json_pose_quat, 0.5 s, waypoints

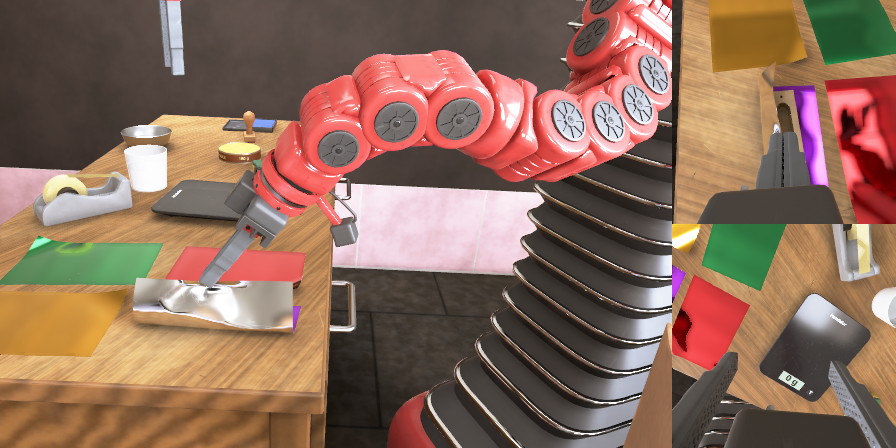R 688 -188 270, 0 0 -100, 0 -100 0, 80. L 695 111 69, 47 -36 -80, -45 -88 13, 0. Camera 783 663 378, -37 -84 -40, -92 38 5
{"right": {"position": [0.688, -0.188, 0.270], "rotation": [0.000, -1.000, 0.001, 0.002], "gripper": 0.080}, "left": {"position": [0.695, 0.111, 0.069], "rotation": [0.131, 0.928, -0.203, 0.285], "gripper": 0.000}}

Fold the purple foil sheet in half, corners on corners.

{"right": {"position": [0.687, -0.188, 0.270], "rotation": [0.000, -1.000, 0.001, 0.001]}, "left": {"position": [0.684, 0.087, 0.067], "rotation": [0.060, 0.923, -0.228, 0.305]}}
